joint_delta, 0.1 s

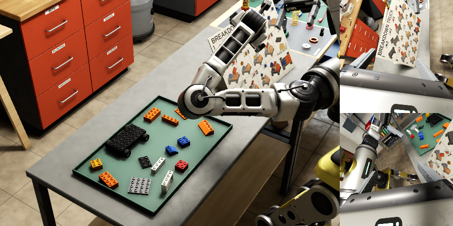R joints 69 39 -35 108 -48 89 -11, 325 -66 1171, -39 79 -48, 89 20 -40, 110. L joints 101 65 -57 136 -84 74 -9, 362 126 1177, 58 -51 -64, -80 -20 -56, 110. Torso joints 390. Base. Camera -611 1185 1989, 62 -48 -62, -62 -79 -1

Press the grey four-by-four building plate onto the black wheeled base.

L499577503518488555572500 B500500500
